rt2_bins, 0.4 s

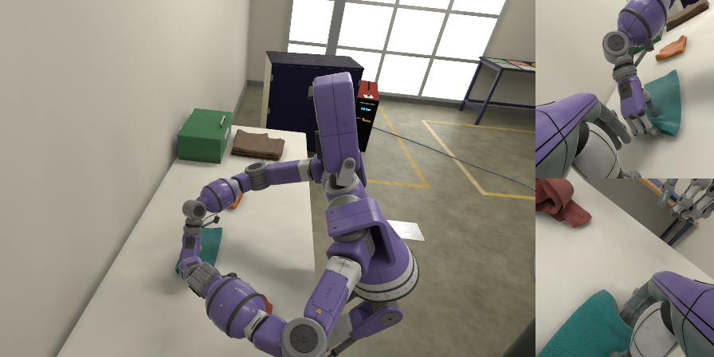R 547 22 17, 0 -8 -100, 0 100 -8, 36, tips 15 19 124, 21 73 125, 4 68 125, -12 66 122. L 504 180 138, 11 -18 -98, -49 85 -21, 36, tips 15 -21 124, 21 -73 126, 4 -73 125, -13 -73 122. Base. Camera 319 872 991, -1 -84 -54, -99 -5 9

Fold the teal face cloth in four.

0 128 124 128 120 127 128 192 128 131 129 128 124 128 128 124 128 128 122 127 128 128 128 128 128 128 158 128 128 128 128 128 128 128 128 128 128 128 128 128 128 128
